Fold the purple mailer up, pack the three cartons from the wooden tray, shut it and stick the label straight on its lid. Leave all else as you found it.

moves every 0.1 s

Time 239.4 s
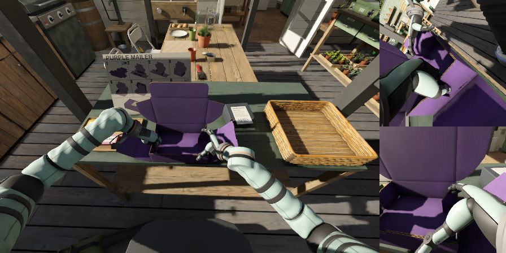C551 R509629329427566515520501598081t518468589i521610590m506611591e588618249 L461634331500599510400500500000t512466603i517457605m505456605e394594272 E500545

Rm515499500
Rt493501500m514498500
R499505500t492501500
Rt491501500m513498500
Lt504480490i499514493m499508495
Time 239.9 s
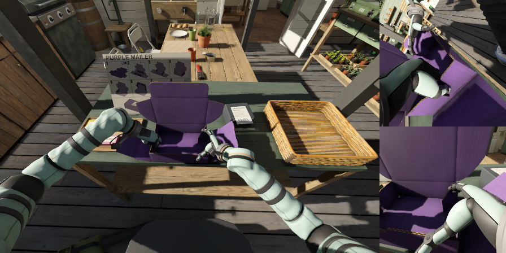C551 R509629328427566515521500598081t517468588i521611590m506611590e588619248 L461634331500599510400500500000t512466603i517457605m505456605e394594272 E500545

Rt491501500m512498500 Lt501493498i500505498m499503499
Rt490501501m512498501 Lt500501500i500499500m500499500
Ri476490500m511498501 Lt500501500m501498500
Rt490502501 Lt500501500i500498500m501498500
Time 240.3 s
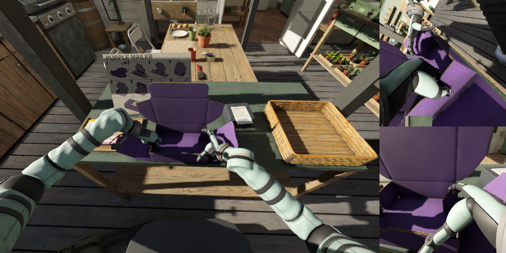C551 R509629329427566515521500598081t514468589i520610590m506612590e588619248 L461634331500599510400500500001t512469604i517456605m505454605e394594272 E500545

Rt491502500m510497501 Lt501501500i500498500m501497500
Rt491502500i481492501m508498501 Lt501505500i500492500m500494500
Ri497501499m501502499 Lt501512500i500488500m499490500
Ri502503499m500503499 Lt501510500m498491500
